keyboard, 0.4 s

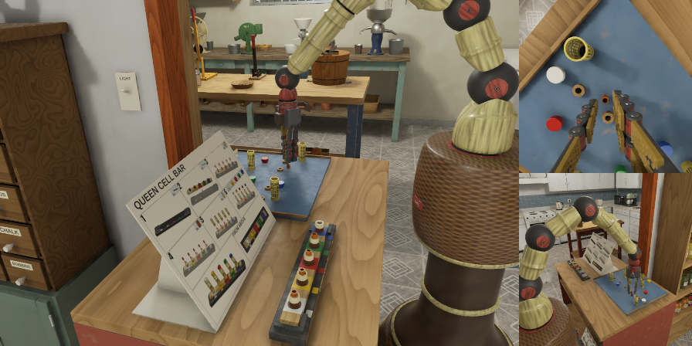R 83 537 1319, 0 100 0, 50 0 -86, 24. Base. Camera 595, -2 42 91, 100 4 0

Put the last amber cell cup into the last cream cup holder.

> a1 f18 w1
